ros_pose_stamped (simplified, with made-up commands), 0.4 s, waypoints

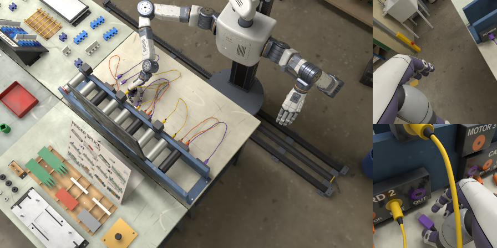R 624 -367 35, 50 34 -80, 57 -82 0, 18, tips 15 24 124, 15 70 126, 6 44 74, -10 40 66, -22 39 59. L 450 399 417, 0 0 -100, -100 0 0, 96, tips 15 12 123, 21 -106 124, 4 -106 125, -13 -107 122, -28 -104 102. Base. Camera 1215 407 1880, -31 -22 -93, -52 85 -3
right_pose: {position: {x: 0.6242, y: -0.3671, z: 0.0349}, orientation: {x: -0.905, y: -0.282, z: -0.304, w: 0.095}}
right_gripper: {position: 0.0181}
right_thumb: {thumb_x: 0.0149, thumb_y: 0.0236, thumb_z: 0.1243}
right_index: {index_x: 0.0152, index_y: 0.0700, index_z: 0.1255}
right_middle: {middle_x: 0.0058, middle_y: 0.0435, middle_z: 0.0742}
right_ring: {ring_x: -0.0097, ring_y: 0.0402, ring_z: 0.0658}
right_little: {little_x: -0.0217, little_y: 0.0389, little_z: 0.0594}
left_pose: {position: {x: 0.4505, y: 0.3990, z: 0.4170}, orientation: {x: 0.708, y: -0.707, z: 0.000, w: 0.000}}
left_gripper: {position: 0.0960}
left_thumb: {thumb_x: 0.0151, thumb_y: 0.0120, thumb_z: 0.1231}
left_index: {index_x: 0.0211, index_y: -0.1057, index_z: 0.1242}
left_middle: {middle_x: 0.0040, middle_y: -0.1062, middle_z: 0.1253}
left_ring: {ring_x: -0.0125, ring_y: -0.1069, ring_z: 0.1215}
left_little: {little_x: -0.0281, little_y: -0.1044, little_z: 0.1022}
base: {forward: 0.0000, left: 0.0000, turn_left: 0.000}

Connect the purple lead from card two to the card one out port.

right_pose: {position: {x: 0.6292, y: -0.3633, z: 0.0135}, orientation: {x: -0.925, y: -0.208, z: -0.311, w: 0.071}}
right_gripper: {position: 0.0063}
right_thumb: {thumb_x: 0.0149, thumb_y: 0.0319, thumb_z: 0.1243}
right_index: {index_x: 0.0154, index_y: 0.0615, index_z: 0.1256}
right_middle: {middle_x: 0.0057, middle_y: 0.0436, middle_z: 0.0742}
right_ring: {ring_x: -0.0097, ring_y: 0.0401, ring_z: 0.0658}
right_little: {little_x: -0.0215, little_y: 0.0389, little_z: 0.0595}
